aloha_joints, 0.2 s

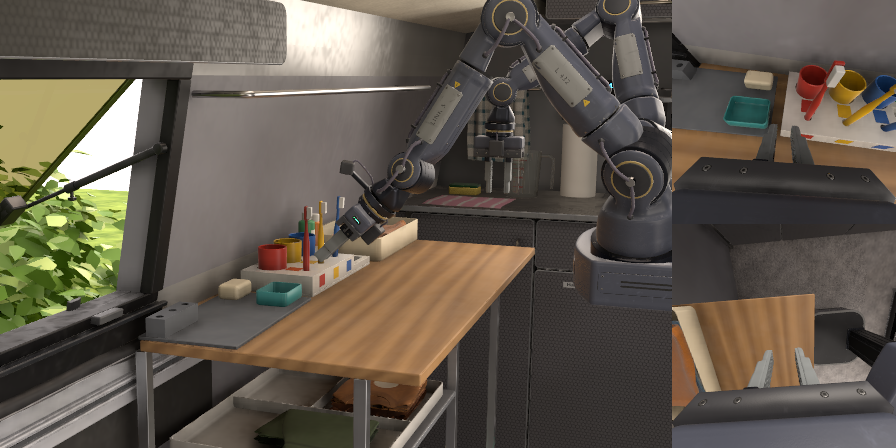R joints 28 16 26 113 -33 56 -74, 392 -284 982, 0 0 -100, -100 0 0, 30. L joints -9 42 -30 106 -26 -17 19, 605 296 916, 72 4 -69, 5 -100 0, 19. Torso joints 539. Base. Camera 9 1850 1239, 34 -93 -16, -94 -35 0
[-0.165, 0.737, -0.521, 1.850, -0.456, -0.288, 0.325, 0.17, 0.496, 0.275, 0.446, 1.975, -0.575, 0.974, -1.296, 0.28, 0.539, 0.000, 0.000, 0.000]

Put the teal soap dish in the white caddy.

[-0.017, 0.766, -0.409, 1.750, -0.567, -0.246, 0.345, 0.17, 0.495, 0.275, 0.446, 1.975, -0.576, 0.975, -1.295, 0.28, 0.539, 0.000, 0.000, 0.000]
